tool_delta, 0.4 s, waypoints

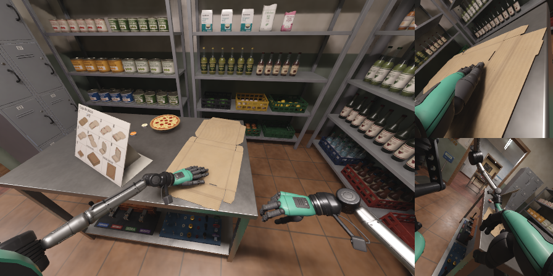R 220 518 210, -44 90 4, -89 -44 11, 42, tips 15 18 124, 24 75 125, 6 75 126, -10 40 66, -21 39 60. L -80 608 395, 23 96 15, -80 27 -53, 31, tips 55 -104 75, 25 -144 96, 3 -156 99, -18 -146 96, -40 -123 85. Base. Head 7 35. Camera 1418, 0 61 79, 100 0 0

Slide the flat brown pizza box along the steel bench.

R500500500500500500499t500500500i500499500m500500500r500500499l500500500 L577513504496498492485t500500500i505502499m503506507r501503504l500500500 B500500500
